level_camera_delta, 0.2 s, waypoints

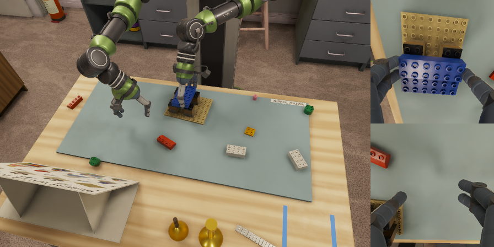R -230 721 601, 0 100 0, -99 0 12, 78, tips 0 -48 145, 12 47 146, -12 47 146. L -39 729 685, 0 100 -1, -34 -1 -94, 89, tips 0 52 145, 12 -54 147, -12 -54 147. Base. Camera 816, -5 80 60, 100 6 0

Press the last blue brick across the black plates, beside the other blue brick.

R501500500500501500501t500500500i500500500m500499500 L499504501501499499485t500461494i500532498m500532497 B501500500
